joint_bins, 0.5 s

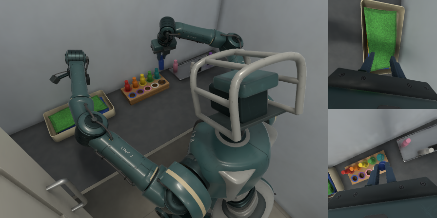R joints 114 38 -89 85 -93 100 -112, 552 -232 188, 34 -15 -93, -40 -92 0, 18. L joints 114 14 -106 44 -80 91 96, 647 189 155, 23 14 -96, 91 -39 16, 44. Torso joints 246. Base. Camera -73 391 781, 47 -47 -75, -72 -69 -2

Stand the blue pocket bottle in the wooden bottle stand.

125 86 129 106 128 128 148 28 128 128 128 128 128 128 128 102 128 128 128 128
